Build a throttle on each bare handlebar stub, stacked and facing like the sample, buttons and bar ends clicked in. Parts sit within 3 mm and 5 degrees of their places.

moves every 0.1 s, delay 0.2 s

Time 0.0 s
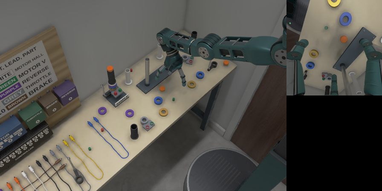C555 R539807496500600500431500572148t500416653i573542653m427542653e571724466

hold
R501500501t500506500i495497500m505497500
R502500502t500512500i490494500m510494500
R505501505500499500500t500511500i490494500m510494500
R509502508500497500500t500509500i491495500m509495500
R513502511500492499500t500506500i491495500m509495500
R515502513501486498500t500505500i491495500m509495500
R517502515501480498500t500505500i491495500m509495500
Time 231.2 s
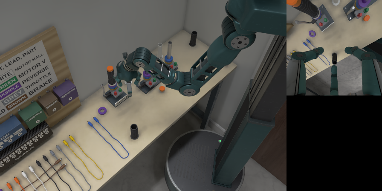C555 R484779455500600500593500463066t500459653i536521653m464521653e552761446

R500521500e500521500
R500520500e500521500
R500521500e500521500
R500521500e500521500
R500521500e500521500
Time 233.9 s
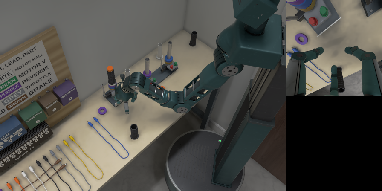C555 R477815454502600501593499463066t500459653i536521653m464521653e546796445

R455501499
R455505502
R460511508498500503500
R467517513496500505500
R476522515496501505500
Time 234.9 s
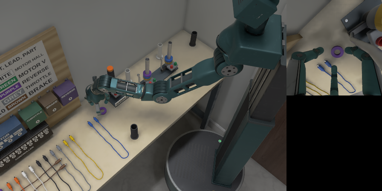C555 R442826459501600501593499462066t500459653i536521653m464521653e523779448

R500503501
hold
R501500500
hold
hold
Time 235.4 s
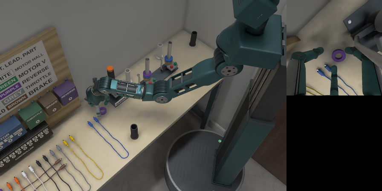C555 R441830460500600501593500462066t500459653i536521653m464521653e523779448

hold
R500502499499500500500
R500504499
R500508500
R500510500t500503500i497498500m503498500
R500509500t500509500i492495500m508496500
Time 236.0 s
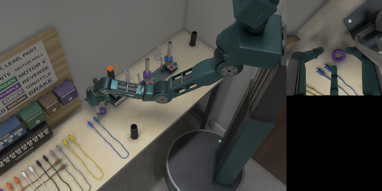C555 R442831459500600500593500462066t500459653i536521653m464521653e523779448

R500505500t500502499i497498499m503498499
R500502500t500506499i492496498m507496498
Rt500508498i490494497m509495497
Rm509495498
Rt500505499
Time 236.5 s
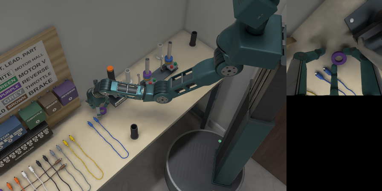C555 R442834460500600500593500462055t500464652i531518652m470517652e523779448

hold
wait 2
R500499500
R500497500
R499491500
R499484499
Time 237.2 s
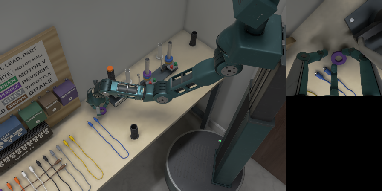C555 R442834459500600500593500462046t500472651i529516652m472516652e524780448

R499476497501502500500
R501472495503505499500
R510470492505508499500
R521471490507510498500
R533474491508512498500
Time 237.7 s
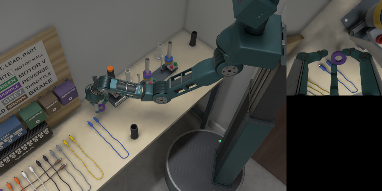C555 R442823458501600503591501458046t500472651i528516652m472516652e522778447

R541476494508514498500
R547483502505515499500
R548489510500515500500
R548496518495515502500
R545500524493515503500
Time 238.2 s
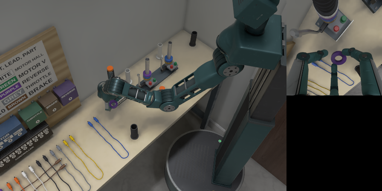C555 R459811456503599513579506440046t500472651i528516652m472516652e530786441

R540502525493513502500
R533503523494510501500
R524503518496506500500
R517503513498503500500
R510502508
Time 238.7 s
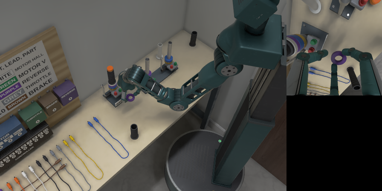C555 R483810467499600501561501421046t500472651i528516652m472516652e543795447

R505501505
R502500503
hold
hold
hold
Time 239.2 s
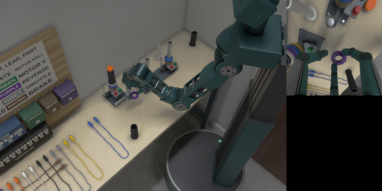C555 R487811471499600500560500420046t500472651i528516652m472516652e547797449

R500498500
R500494500e499494500
R500488500e499488500
R500482500e499482500
R500478500e498479500
R500475500e497477501
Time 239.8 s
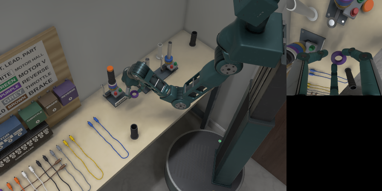C555 R487807471500600500560500420046t500472651i528516652m472516652e547794449

R500475500e497478501
R500478500e498479500
R500481500e500480500
R500481499e500480500
R500481499e500480500
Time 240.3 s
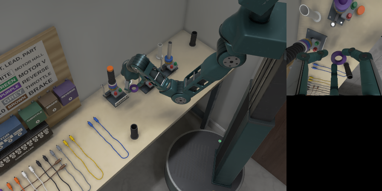C555 R487795471500600500560500420046t500472651i528516652m472516652e546783449

R500480500e500480500
R501479500e500479501
R500479500e500479501
R500480500e500479500
R500481500e500479500
